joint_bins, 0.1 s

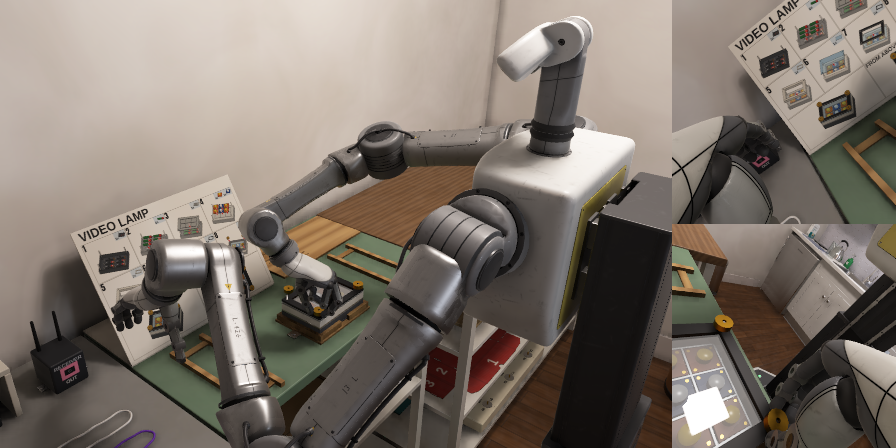R joints 85 6 -95 59 -64 99 35, 461 95 78, -1 -2 -100, -84 -54 2, 16, tips 16 35 134, 26 68 136, 6 65 134, -11 47 60. L joints 9 46 6 128 42 -93 25, 542 440 162, 0 -1 -100, -100 0 0, 104, tips 7 24 126, 25 -126 126, 7 -126 127, -11 -127 123. Torso joints 796. Base. Camera -246 914 830, 56 -70 -45, -78 -63 1

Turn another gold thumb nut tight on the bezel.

121 140 134 138 135 108 165 2 128 128 128 128 128 128 128 128 128 128 128 128 128 128 128 128 128 128 128 255 128 128 128 128 128 128 128 128 128 128 128 128 128 128 128 128
